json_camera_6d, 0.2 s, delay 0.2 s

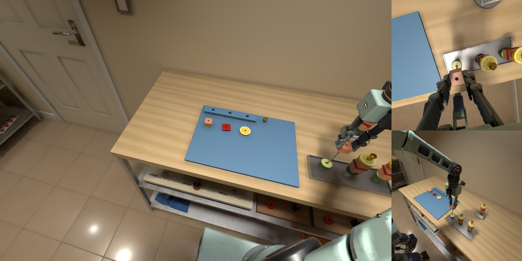R 477 39 587, 1 62 78, 97 20 -16, 30. Base. Camera 659, 0 -63 -78
{"arm": {"position": [0.477, 0.039, 0.587], "rotation": [0.256, -0.758, 0.599, 0.967, 0.198, -0.164], "gripper": 0.030}, "base": [0.000, 0.000, 0.000]}

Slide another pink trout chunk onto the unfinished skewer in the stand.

{"arm": {"position": [0.477, 0.058, 0.609], "rotation": [0.257, -0.758, 0.600, 0.966, 0.198, -0.164], "gripper": 0.028}, "base": [0.000, 0.000, 0.000]}
